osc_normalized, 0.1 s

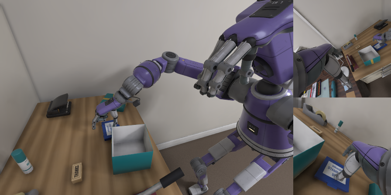R 712 -224 36, 14 0 -99, 99 0 14, 49, tips 15 3 125, 15 91 126, 6 43 74, -10 40 66. L 492 80 368, 0 0 -100, -100 0 0, 96, tips 15 12 123, 21 -106 124, 4 -106 125, -13 -107 122. Camera 730 244 465, -35 -78 -52, -93 36 8

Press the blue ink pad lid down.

[-0.001, -0.001, 0.019, 0.000, 0.000, 0.000, -0.23, 0.004, -0.025, 0.000, 0.000, 0.016, 0.000, 0.000, 0.000, 0.000, 0.000, 0.000, 0.000, 0.000, 0.000, 0.000, 0.000, 0.000, 0.000, -1.00, 0.000, 0.000, 0.000, 0.000, 0.000, 0.000, 0.000, 0.000, 0.000, 0.000, 0.000, 0.000]
